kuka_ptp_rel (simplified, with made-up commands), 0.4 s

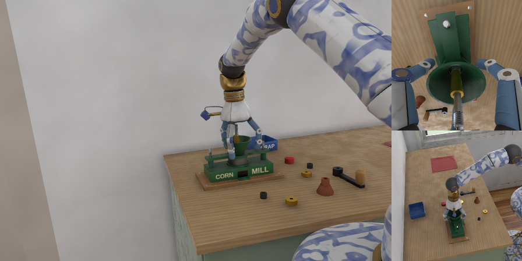R joints -19 44 -14 73 8 62 42, 622 88 94, 3 -4 -100, 79 -61 5, 91, tips 0 -55 147, 44 26 147, -48 28 146. Torso joints 578. Base. Camera -213 364 369, 96 -17 -23, -19 -98 -8

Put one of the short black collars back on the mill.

PTP_REL {A1 0.13, A2 -1.82, A3 -0.15, A4 -2.27, A5 -0.52, A6 4.01, A7 -0.30}
GRIP(96.8)
SET_thumb({thumb_x 0.0, thumb_y 2.5, thumb_z -0.1})
SET_middle({middle_x 2.9, middle_y -1.0, middle_z 0.8})
